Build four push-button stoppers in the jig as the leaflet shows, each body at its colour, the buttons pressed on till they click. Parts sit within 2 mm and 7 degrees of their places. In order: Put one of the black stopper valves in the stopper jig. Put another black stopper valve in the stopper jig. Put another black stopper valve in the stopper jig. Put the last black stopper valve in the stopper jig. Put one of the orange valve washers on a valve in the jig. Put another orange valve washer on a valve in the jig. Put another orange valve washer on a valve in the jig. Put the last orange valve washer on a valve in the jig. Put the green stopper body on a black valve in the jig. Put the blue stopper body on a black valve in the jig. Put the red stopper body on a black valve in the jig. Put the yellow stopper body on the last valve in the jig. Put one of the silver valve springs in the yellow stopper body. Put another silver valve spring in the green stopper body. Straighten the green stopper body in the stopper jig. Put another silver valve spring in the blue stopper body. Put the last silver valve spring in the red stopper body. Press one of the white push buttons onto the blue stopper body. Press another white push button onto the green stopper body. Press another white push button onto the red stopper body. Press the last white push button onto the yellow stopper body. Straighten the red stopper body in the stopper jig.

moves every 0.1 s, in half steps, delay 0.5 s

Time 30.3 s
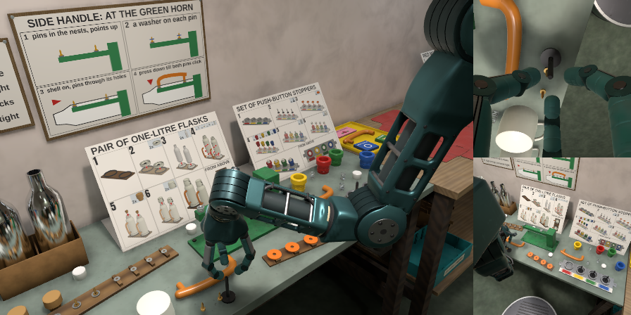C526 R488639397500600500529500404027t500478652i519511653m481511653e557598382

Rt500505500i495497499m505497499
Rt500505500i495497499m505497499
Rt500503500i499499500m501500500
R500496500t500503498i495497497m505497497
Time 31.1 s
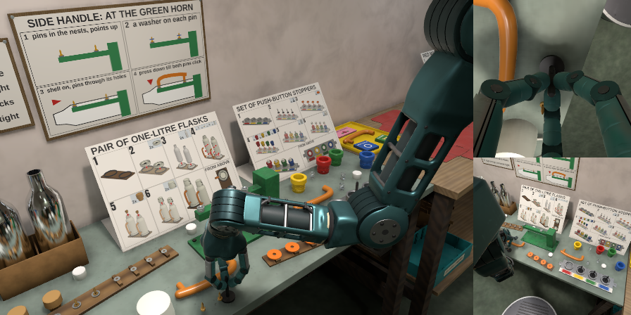C526 R487648397500600500529500404005t500489653i509505653m490505653e558599382

R537454537500506500500
R559474556499512498500
R572488567499514498500
R578496573500514500500
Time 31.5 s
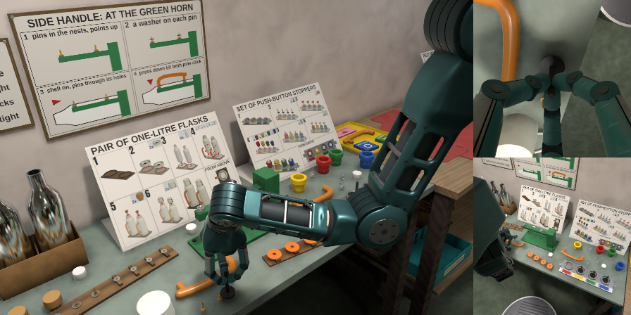C526 R487642398500600500529500404003t500490652i508505652m492505652e557598382

R581500574502514499500
R580500572502514499500
R578500573502514499500
R579500575502514499500
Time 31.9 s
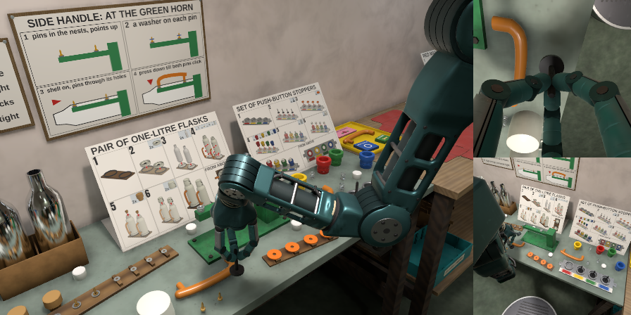C526 R497634407500600500523500403003t500490652i508505652m492505652e564600385

R579500575502516499500
R579502575502516499500
R579502575502514499500
R579500575502514499500
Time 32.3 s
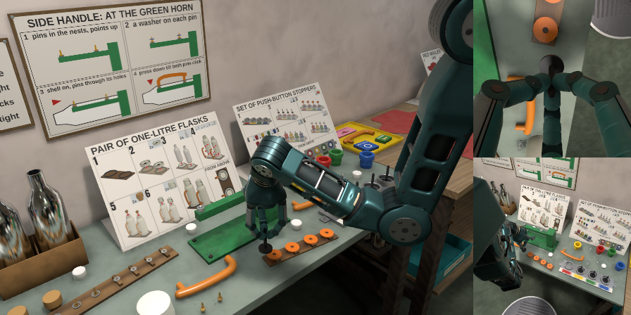C526 R513633421499600500514500401003t500490652i508505652m492505652e573602386

R579498575502514499500
R579500575502514499500
R579500575501514497500
R577500576501514497500
